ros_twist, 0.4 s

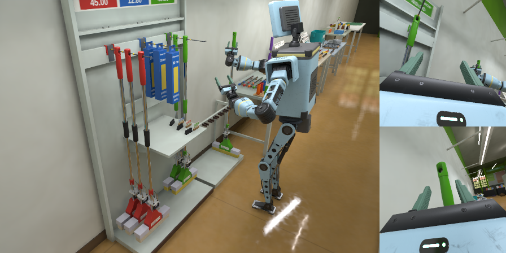R 632 -391 481, 23 -76 60, -96 -29 -1, 60. L 391 298 376, 70 -39 60, -50 -87 1, 92. Base. Camera -402 1989 961, 47 -75 -46, -85 -53 0

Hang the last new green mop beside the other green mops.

right_twist: {linear: {x: 0.027, y: -0.103, z: 0.025}, angular: {x: -0.01, y: 0.02, z: 0.00}}
right_gripper: {position: 0.052}
left_twist: {linear: {x: 0.000, y: 0.000, z: 0.000}, angular: {x: 0.00, y: 0.00, z: 0.00}}
left_gripper: {position: 0.092}
cmd_vel: {linear: {x: 0.000, y: 0.000}, angular: {z: 0.000}}
